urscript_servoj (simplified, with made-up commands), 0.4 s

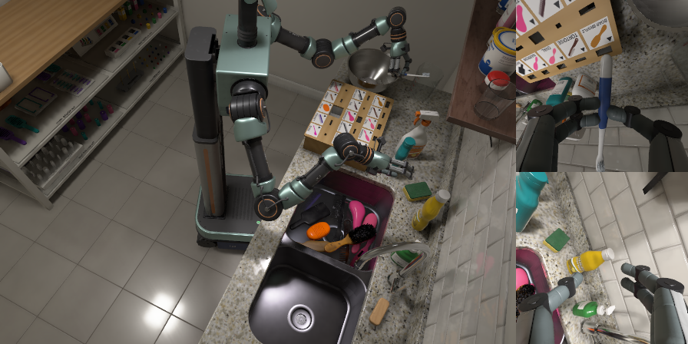R joints 17 43 127 26 -76 53, 602 -354 1193, 89 -6 -46, 39 -44 81, 54, tips 0 -36 146, 12 35 146, -12 35 146. L joints 59 2 74 28 -110 -123, 694 159 1168, 32 -42 -85, 73 68 -6, 7, tips 0 14 129, 12 -10 130, -12 -9 130. Torso joints 772. Base. Camera 124 -1044 2193, 0 55 -84, 100 6 4
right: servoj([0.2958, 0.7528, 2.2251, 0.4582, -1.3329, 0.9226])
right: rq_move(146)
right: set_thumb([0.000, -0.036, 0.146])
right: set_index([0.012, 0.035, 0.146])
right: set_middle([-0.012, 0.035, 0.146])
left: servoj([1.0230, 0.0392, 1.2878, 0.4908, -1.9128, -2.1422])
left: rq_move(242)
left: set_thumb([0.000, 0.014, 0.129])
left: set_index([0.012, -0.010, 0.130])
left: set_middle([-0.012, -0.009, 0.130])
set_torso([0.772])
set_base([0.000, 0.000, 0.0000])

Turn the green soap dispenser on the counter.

right: servoj([0.2939, 0.7558, 2.2249, 0.4591, -1.3285, 0.9234])
right: set_index([0.012, 0.034, 0.146])
right: set_middle([-0.012, 0.034, 0.146])
left: servoj([1.0232, 0.0379, 1.2880, 0.4883, -1.9131, -2.1422])
left: rq_move(255)
left: set_thumb([0.000, -0.001, 0.119])
left: set_index([0.012, 0.000, 0.126])
left: set_middle([-0.012, 0.002, 0.124])
set_base([0.005, 0.005, 0.0246])
